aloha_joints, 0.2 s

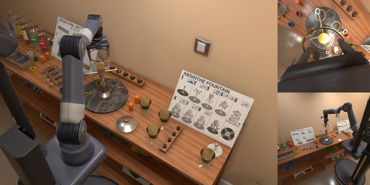R joints -28 37 60 0 83 156, 526 244 329, 0 0 -100, 78 -62 0, 94. Torso joints 539. Base. Camera -369 -670 1290, 58 41 -71, 58 -82 0
[-0.483, 0.643, 1.048, -0.003, 1.450, 2.728, 0.85, 0.539, 0.000, 0.000, 0.000]

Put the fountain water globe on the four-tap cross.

[-0.487, 0.640, 1.053, -0.012, 1.450, 2.921, 1.00, 0.539, 0.000, 0.000, 0.000]
